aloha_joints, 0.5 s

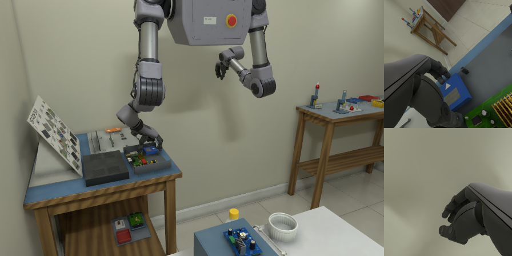R joints -14 10 132 0 -61 0, 440 -316 292, 34 -14 -93, 94 10 33, 14, tips 15 32 124, 22 62 125, 5 62 126, -11 41 66, -27 38 59. L joints -37 10 110 49 -64 -104, 163 213 15, 20 0 -98, -4 100 -1, 73, tips 15 -4 124, 25 -95 125, 5 -90 125, -11 -40 63, -27 -39 56. Torso joints 639. Base. Camera -1020 515 566, 86 -38 -34, -40 -92 1
[-0.653, 0.178, 1.927, 0.862, -1.113, -1.810, 0.76, 0.015, -0.004, 0.124, 0.025, -0.095, 0.125, 0.005, -0.090, 0.125, -0.011, -0.040, 0.063, -0.027, -0.039, 0.056, -0.250, 0.181, 2.296, 0.006, -1.058, -0.001, 0.15, 0.015, 0.032, 0.124, 0.022, 0.062, 0.125, 0.005, 0.062, 0.126, -0.011, 0.041, 0.066, -0.027, 0.038, 0.059, 0.639, 0.000, 0.000, 0.000]

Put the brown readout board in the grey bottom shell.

[-0.685, 0.193, 2.012, 0.851, -1.139, -1.757, 0.72, 0.015, -0.005, 0.124, 0.024, -0.089, 0.125, 0.005, -0.088, 0.125, -0.011, -0.040, 0.066, -0.027, -0.037, 0.060, -0.250, 0.180, 2.295, 0.006, -1.057, -0.001, 0.15, 0.015, 0.032, 0.125, 0.022, 0.062, 0.125, 0.005, 0.062, 0.126, -0.011, 0.041, 0.067, -0.027, 0.038, 0.059, 0.639, 0.000, 0.000, 0.000]
